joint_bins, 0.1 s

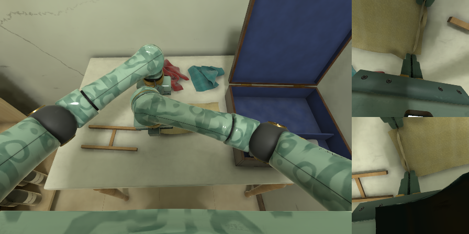R joints 52 0 -74 89 71 -120 114, 415 66 38, 24 1 -97, 5 -100 0, 2. L joints 57 10 -58 71 85 -118 -91, 526 74 39, 1 1 -100, -4 100 1, 2. Torso joints 344. Base. Head 0 58. Camera 133 0 566, 53 0 -85, 0 -100 0

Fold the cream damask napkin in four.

127 127 127 125 125 131 126 8 127 128 128 127 126 131 125 8 128 128 128 128 128 128
